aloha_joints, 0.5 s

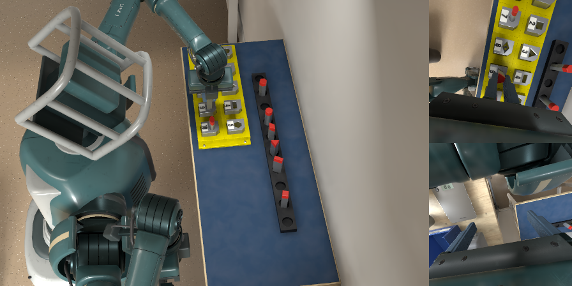R joints 170 76 -110 135 -33 115 -111, 180 -281 304, 0 0 -100, 0 100 0, 110. L joints 110 73 -115 134 -97 95 150, 318 324 64, -1 26 -97, 100 0 -1, 14. Torso joints 373. Base. Camera 218 -812 1429, 6 58 -81, 99 -11 -1
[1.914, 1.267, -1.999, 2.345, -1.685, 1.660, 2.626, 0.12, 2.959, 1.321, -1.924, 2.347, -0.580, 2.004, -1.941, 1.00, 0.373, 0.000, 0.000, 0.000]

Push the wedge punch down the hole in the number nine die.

[1.858, 1.259, -2.025, 2.339, -1.749, 1.613, 2.641, 0.06, 2.959, 1.322, -1.924, 2.348, -0.581, 2.004, -1.941, 1.00, 0.373, 0.000, 0.000, 0.000]
